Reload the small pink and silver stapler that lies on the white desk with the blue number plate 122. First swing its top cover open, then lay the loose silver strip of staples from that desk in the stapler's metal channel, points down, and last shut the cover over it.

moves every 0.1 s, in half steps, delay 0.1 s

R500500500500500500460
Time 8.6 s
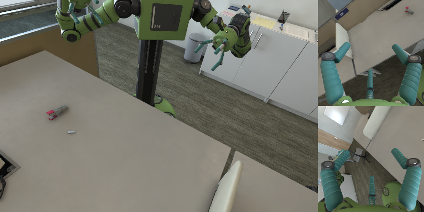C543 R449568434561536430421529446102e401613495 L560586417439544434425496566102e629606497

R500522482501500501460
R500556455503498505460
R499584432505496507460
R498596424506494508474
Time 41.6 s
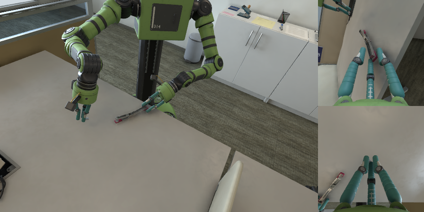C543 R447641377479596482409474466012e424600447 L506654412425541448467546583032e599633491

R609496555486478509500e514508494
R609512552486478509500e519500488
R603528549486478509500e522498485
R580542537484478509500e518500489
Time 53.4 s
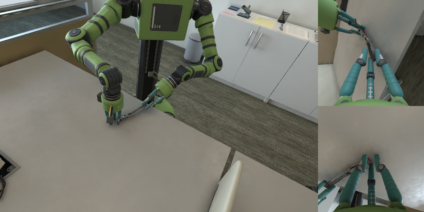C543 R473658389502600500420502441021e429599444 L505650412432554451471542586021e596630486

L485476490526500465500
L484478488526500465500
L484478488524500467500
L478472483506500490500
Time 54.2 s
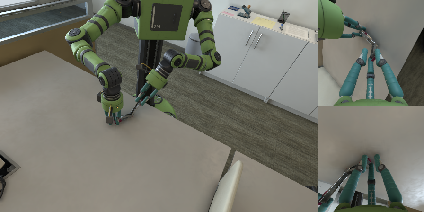C543 R473658388502600501419502441021e429599444 L498640407446574461480533592021e583616469

L459488471472500537500
L459498471474500538500
L462506471475500534509
L475508480484500524500
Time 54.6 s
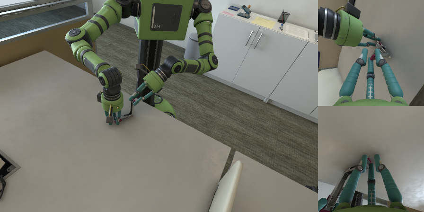C543 R473658389502600500420502441021e429599444 L490637401431552450470543585021e582623474

hold
L499502499
L503500503
L524496518
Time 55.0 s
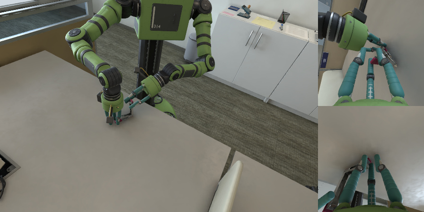C543 R473658389502600501420502441021e429599444 L487637399426541447466545582030e580626476

L546494533
L547506531501500499500
L532524521503500497500
L513544509503500494500
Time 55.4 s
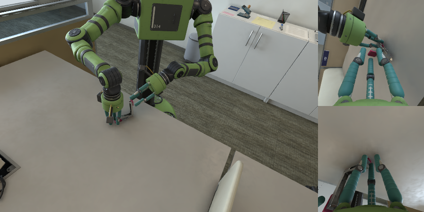C543 R473658389502600501420502441021e429599444 L494637403426541447466545582030e587628479

L503554503505500491500
L488542492506500490500
L475522483508500488500
L465504477508500488500
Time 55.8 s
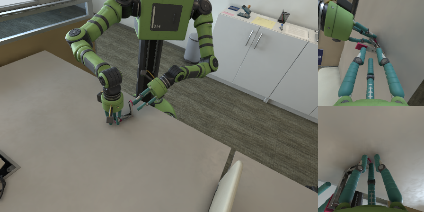C543 R473658389502600501420502441021e429599444 L495645404428546448468544584030e587629481

L463500475509500490500
L465502474509500490500
L467508476508500488500
L470516479506500490500
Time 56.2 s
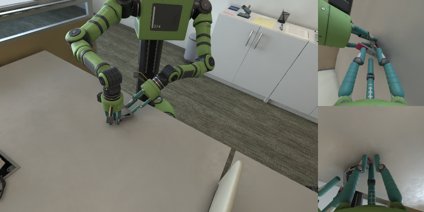C543 R473658389502600501420502441021e429599444 L488646400431554451471542586030e579624474

L475522483506500490500
L482524487506500490500
L487522488505500491500
L491520492505500494500
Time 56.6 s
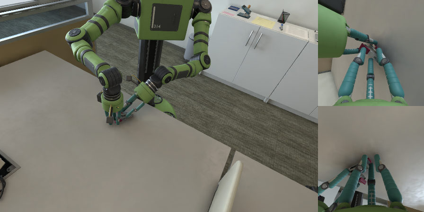C543 R473658389502600501420502441021e429599444 L483650396435560454474540588030e571620471

L494516495504500496500
L496512496
L497508497
L504500504501500499500
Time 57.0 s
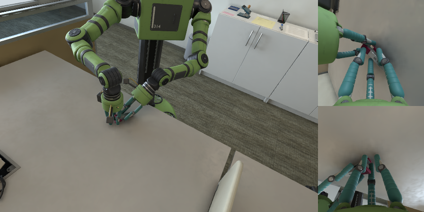C543 R473658389502600501420502441021e429599444 L482653395437564455475538589030e568619470

L516488512
L532470521
L541458529
L533466524
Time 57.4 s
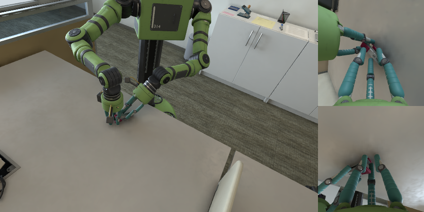C543 R473658389502600501420502441021e429599444 L486650397438564456476538589030e574620470

L516484512500500500500
hold
hold
hold
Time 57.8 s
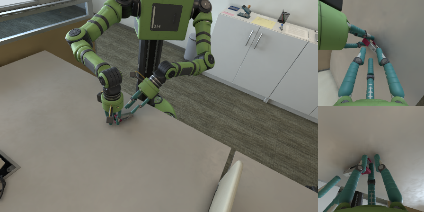C543 R473658389502600501420502441021e429599444 L489646400438564455476538589030e577620471

hold
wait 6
R500490500 L515486510502496491520
R494478500 L531470522505492483500
R463466496500494500500 L543460530507490477500
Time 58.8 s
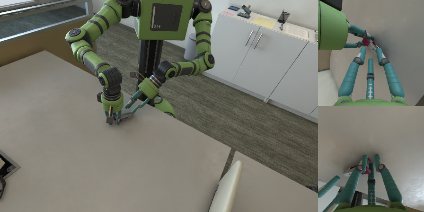C543 R473657389502600501420502441021e429599444 L489646400439565455476538589034e577620470

R427464494500488500500 L544462534507490477500
R399472493500482500500 L543464536509492475500
R389484492500482500500 L542464537509492475500
R388492491500482500500 L542464540509490475500
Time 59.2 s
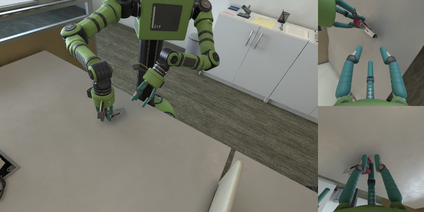C543 R462651388502600501424502436021e423595446 L497639406452575455476538589050e582615468

R389494492501482501500 L543466539509490475500e506476487
R388496494501482501500 L537472533507490474500
R388498494500482500500 L528480525507492477500
R386502492500484500500 L514488515506494484500
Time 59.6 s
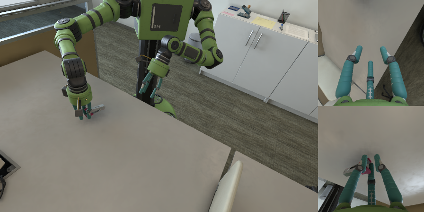C543 R441650386502600502432502427021e416592451 L505632413467584456476537590050e583610466

R388506491499482501500
R390508491499482501500 L501500501
R393510493499482501500
R412516494500482500500
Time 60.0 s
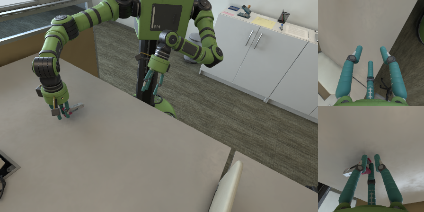C543 R420651385502600502441502419021e413591453 L507631415474587457476537590050e582608464

R436520497499484501500
R467526498499488501500
R487526499
R499522499
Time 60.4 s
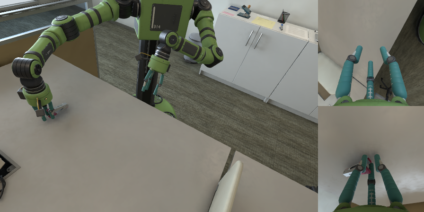C543 R407654384502600501449502414021e414591452 L507631415474587458476537590050e582607464

R501514499
hold
hold
hold
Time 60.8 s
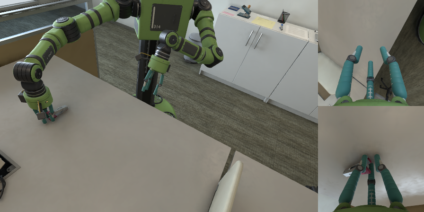C543 R407658384501600501450502414021e415592452 L507631415474587458476537590050e582608464

R500500500500500500511
hold
hold
hold
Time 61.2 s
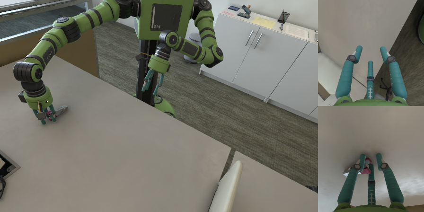C543 R407658384501600501450502414032e415592452 L507631415474587458476537590050e582608464

R500498500
R500482500
R500460500
R500438500
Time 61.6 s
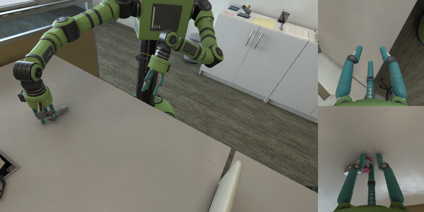C543 R407654384501600501450502414032e414591452 L507631415474587458476537590050e582608464

R501426501499500501518
R502420504488500508500
R502418507475500513500
R507416517466500518500
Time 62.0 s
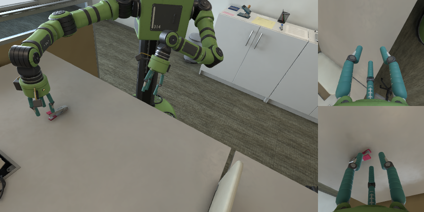C543 R407642384498600496450496414050e411587454 L507631415474587458476537590050e582608464

R511414526463500518500
R514426529460500518500
R514446526461500516500
R511470518472500513500
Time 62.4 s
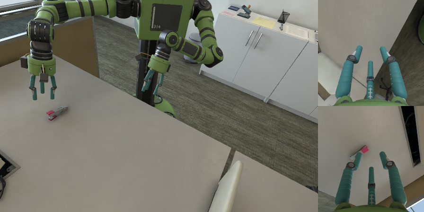C543 R408627388486595472452468418050e399580470 L507631415474587458476537590050e582608464

hold
hold
hold
hold
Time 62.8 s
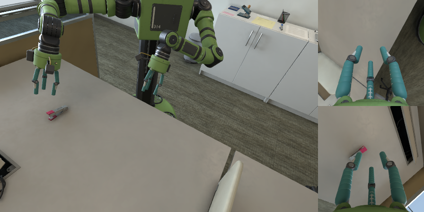C543 R409624390482591463453459422050e396577477 L507631415474587458476537590050e582608464

hold
hold
hold
hold
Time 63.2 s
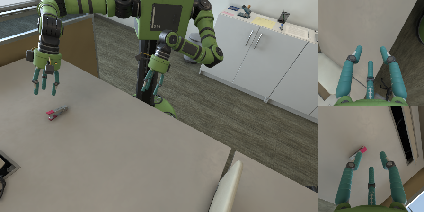C543 R409624390482591464453459421050e396578476 L507631415474587458476537590050e582608464

hold
hold
hold
hold
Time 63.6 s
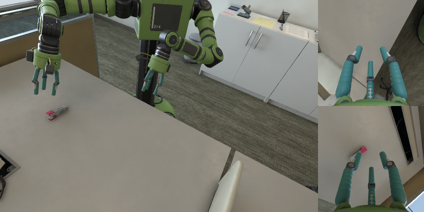C543 R409624390482591464453460421050e396578476 L507631415474587458476537590050e582608464

hold
hold
hold
hold
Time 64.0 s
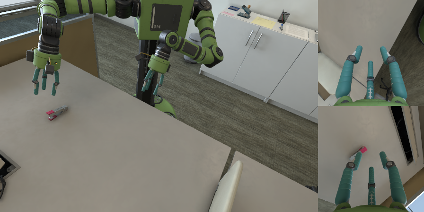C543 R410624390482591464453460421050e396578476 L507631415474587458476537590050e582608464

done
